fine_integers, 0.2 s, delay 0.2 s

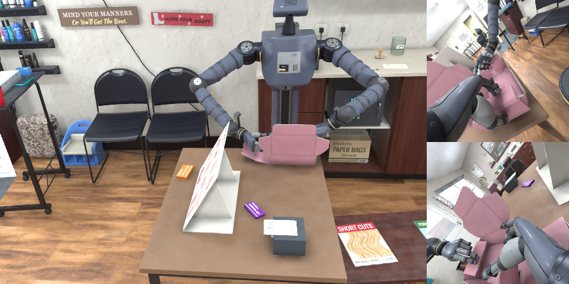R 535 -106 893, 3 100 -7, 99 -4 -12, 72, tips 15 -12 123, 15 106 124, 6 44 74, -10 40 66, -21 39 60. L 523 88 865, 0 -19 -98, 4 98 -19, 50, tips 15 -15 124, 24 -80 125, 6 -79 125, -10 -41 66, -21 -39 60. Base. Camera 2164 -158 1828, -86 -12 -49, -10 99 -6
53539,-10624,89301,-13406,-11551,-11138,7213,1465,-1216,12300,1529,10605,12352,646,4390,7423,-955,3985,6594,-2132,3898,5960,52263,8775,86500,-686,-31259,3037,5005,1483,-1451,12411,2376,-7965,12524,643,-7947,12519,-1020,-4054,6591,-2114,-3922,5955,0,0,0

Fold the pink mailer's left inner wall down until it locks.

52587,-10392,87892,-13524,-11325,-10922,7207,1515,-1269,12251,1561,10523,12354,647,4392,7350,-959,3976,6593,-2073,3904,5934,52253,8774,86487,-682,-31265,3020,4924,1483,-1456,12407,2368,-7955,12597,638,-7845,12619,-975,-4099,6530,-2157,-3893,5967,1,0,-2
